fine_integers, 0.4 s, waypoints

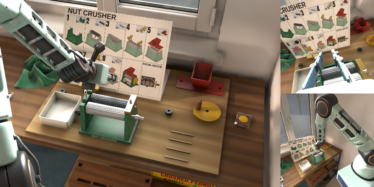R 587 206 177, 69 15 -71, 25 -97 4, 35. Base. Camera -100 -344 948, 61 37 -70, 52 -85 0
58720,20580,17675,-28243,-3917,-11734,3535,0,0,0

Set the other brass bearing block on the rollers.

61601,29018,13362,-29035,-3916,-9572,9278,0,-7,0
